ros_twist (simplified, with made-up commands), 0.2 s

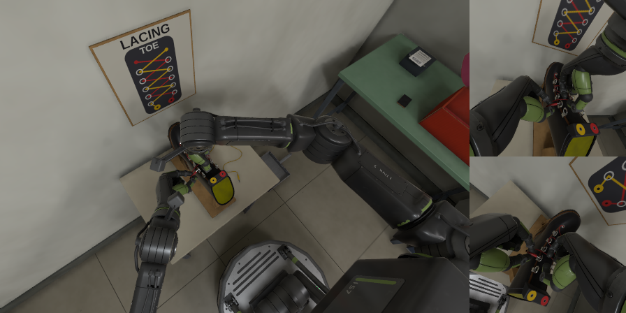R 529 14 181, -43 -14 -89, 90 -5 -43, 5, tips 18 32 107, 18 62 108, 6 43 74, -9 40 66, -21 39 59. L 525 60 172, 8 -81 -57, -98 -17 10, 0, tips 15 -39 124, 16 -56 125, 6 -44 68, -10 -41 60, -22 -40 54. Base. Camera 314 154 800, 27 -34 -90, -62 -78 11

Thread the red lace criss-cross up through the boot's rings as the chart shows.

right_twist: {linear: {x: -0.005, y: 0.009, z: -0.016}, angular: {x: 0.04, y: -0.05, z: 0.03}}
right_gripper: {position: 0.005}
right_thumb: {thumb_x: 0.000, thumb_y: 0.000, thumb_z: 0.000}
right_index: {index_x: 0.000, index_y: 0.000, index_z: 0.000}
right_middle: {middle_x: 0.000, middle_y: 0.000, middle_z: 0.000}
right_ring: {ring_x: 0.000, ring_y: 0.000, ring_z: 0.000}
right_little: {little_x: 0.000, little_y: 0.000, little_z: 0.000}
left_twist: {linear: {x: 0.005, y: -0.042, z: 0.015}, angular: {x: 0.03, y: 0.00, z: 0.00}}
left_gripper: {position: 0.000}
left_thumb: {thumb_x: 0.000, thumb_y: 0.000, thumb_z: 0.000}
left_index: {index_x: 0.000, index_y: 0.000, index_z: 0.000}
left_middle: {middle_x: 0.000, middle_y: 0.000, middle_z: 0.000}
left_ring: {ring_x: 0.000, ring_y: 0.000, ring_z: 0.000}
left_little: {little_x: 0.000, little_y: 0.000, little_z: 0.000}
cmd_vel: {linear: {x: 0.000, y: 0.000}, angular: {z: 0.00}}
